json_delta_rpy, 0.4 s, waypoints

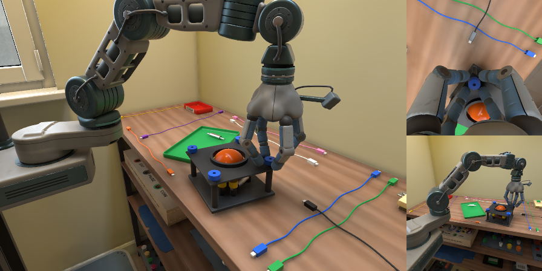R 465 -476 98, 0 0 -100, -92 39 0, 32, tips 0 -25 157, 25 0 157, 0 25 158, -25 0 158. Base. Camera 95 -787 345, 50 78 -38, 83 -55 -3

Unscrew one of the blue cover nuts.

{"arm": {"position": {"x": 0.1, "y": -0.1, "z": -1.1}, "grip": 0.15, "thumb": {"thumb_x": 0.0, "thumb_y": 4.0, "thumb_z": 0.0}, "index": {"index_x": -4.0, "index_y": 0.0, "index_z": 0.0}, "middle": {"middle_x": 0.0, "middle_y": -5.0, "middle_z": 0.0}, "ring": {"ring_x": 5.0, "ring_y": 0.0, "ring_z": 0.0}}}
